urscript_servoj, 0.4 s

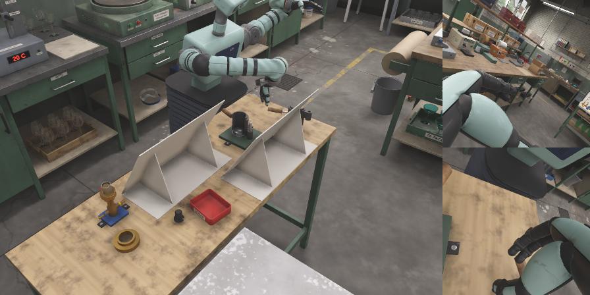R joints 118 63 -93 84 -78 111 45, 510 -179 138, 14 -11 -98, -78 60 -18, 33, tips 13 17 104, 18 62 105, 4 62 105. L joints 20 101 50 142 -151 106 -64, 422 296 390, 88 -43 -20, -45 -89 -6, 81, tips 13 10 103, 18 -89 104, 3 -89 105. Torso joints 162. Base. Camera 1300 -1374 1000, -52 59 -62, 75 66 0
servoj([2.0521, 1.0932, -1.6277, 1.4743, -1.3612, 1.9381, 0.7779]) # right
rq_move(152) # right
set_thumb([0.013, 0.017, 0.104]) # right
set_index([0.018, 0.062, 0.105]) # right
set_middle([0.004, 0.062, 0.105]) # right
servoj([0.3563, 1.7623, 0.8677, 2.4824, -2.6401, 1.8476, -1.1247]) # left
rq_move(0) # left
set_thumb([0.013, 0.010, 0.103]) # left
set_index([0.018, -0.089, 0.104]) # left
set_middle([0.003, -0.089, 0.105]) # left
set_torso([0.162])
set_base([0.000, 0.000, 0.0000])

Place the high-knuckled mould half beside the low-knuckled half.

servoj([2.1349, 0.7549, -1.7576, 1.1428, -1.5170, 2.2062, 0.1036]) # right
rq_move(153) # right
set_index([0.019, 0.062, 0.105]) # right
servoj([0.3572, 1.7596, 0.8700, 2.4835, -2.6392, 1.8486, -1.1273]) # left
set_base([0.000, 0.000, 0.0001])
